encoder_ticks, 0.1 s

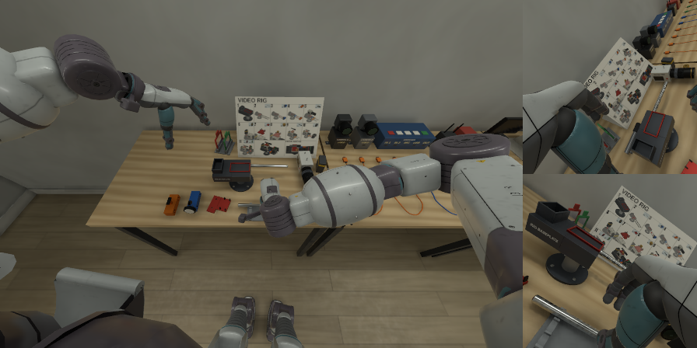R joints 79 28 -117 132 8 -90 110, 435 34 84, 18 2 -98, 97 13 18, 43, tips 21 27 153, 34 90 155, 9 90 154. L joints 96 85 -88 133 77 -55 23, 498 303 348, 2 0 -100, -87 50 -2, 119, tips 21 14 152, 30 -130 154, 6 -130 154. Torso joints 567. Base. Head 8 54. Camera 102 10 717, 58 8 -81, 14 -99 0
2952,2371,713,3545,2140,1019,3296,43,21,27,153,34,90,155,9,90,154,3142,3013,1051,3561,2924,1417,2305,119,21,14,152,30,-130,154,6,-130,154,567,0,0,2048,2141,2664

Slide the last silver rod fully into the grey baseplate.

2931,2367,702,3520,2116,1033,3301,33,22,31,153,34,84,155,9,85,154,3142,3013,1051,3561,2924,1417,2305,119,21,14,152,30,-130,154,6,-130,154,567,0,0,2048,2141,2664
